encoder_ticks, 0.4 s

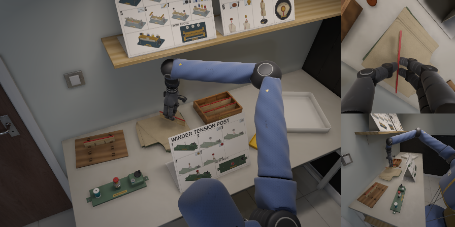R joints 122 28 -123 87 -75 31 17, 850 -207 125, -5 2 -100, -61 79 5, 0, tips 0 -11 176, 15 9 177, -15 9 178. Torso joints 503. Base. Camera -87 212 1184, 64 -28 -71, -40 -92 0
3434,2363,643,3040,1195,2405,2247,0,0,-11,176,15,9,177,-15,9,178,503,0,0,2048

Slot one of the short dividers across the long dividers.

3462,2411,569,3007,1204,2432,2300,0,0,18,159,15,-12,167,-15,-15,166,502,0,0,2048
